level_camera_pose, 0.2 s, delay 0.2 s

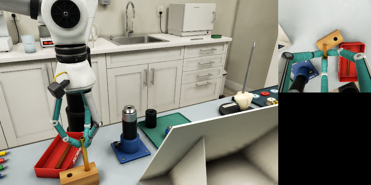R -133 305 401, 0 100 0, -81 0 58, 6, tips 0 -9 198, 9 6 199, -7 4 199. Base. Camera 432, 0 40 92, 100 0 0
R467576350500600500419500558006t500500500i500500500m500500500 B500500500

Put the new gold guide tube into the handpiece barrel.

R470555354500600500417500556010t500516494i478486489m520489490
